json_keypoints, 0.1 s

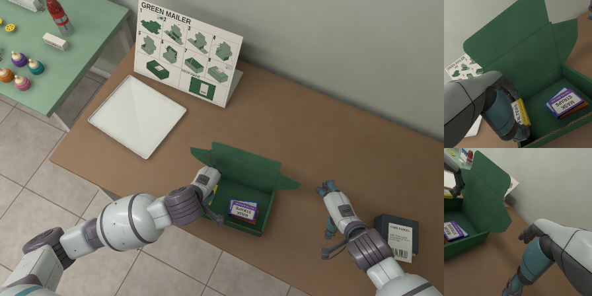R 576 -296 177, 12 7 -99, 88 45 14, 119, tips 22 -14 152, 30 129 154, 6 130 155. L 517 63 133, 1 -1 -100, -100 -5 -1, 65, tips 21 -10 153, 30 -95 155, 5 -96 154. Base. Camera 221 -93 1260, 37 14 -92, 37 -93 0
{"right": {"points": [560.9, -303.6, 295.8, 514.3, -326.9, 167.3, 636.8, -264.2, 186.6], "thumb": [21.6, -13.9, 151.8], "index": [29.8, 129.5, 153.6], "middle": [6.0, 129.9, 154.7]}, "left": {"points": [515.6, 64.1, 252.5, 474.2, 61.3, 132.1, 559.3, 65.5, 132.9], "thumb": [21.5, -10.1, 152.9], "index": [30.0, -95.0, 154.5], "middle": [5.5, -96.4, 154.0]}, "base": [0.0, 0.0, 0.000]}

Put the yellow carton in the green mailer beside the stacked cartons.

{"right": {"points": [560.4, -303.4, 296.2, 513.8, -326.6, 167.6, 636.3, -263.8, 187.1], "thumb": [21.0, -13.9, 151.9], "index": [29.9, 129.5, 153.7], "middle": [6.2, 130.1, 154.1]}, "left": {"points": [524.8, 43.5, 217.5, 491.1, 40.6, 97.1, 561.3, 44.0, 97.9], "thumb": [22.3, -24.9, 152.1], "index": [29.8, -86.4, 153.4], "middle": [5.5, -93.2, 153.4]}, "base": [-0.1, 0.0, 0.000]}
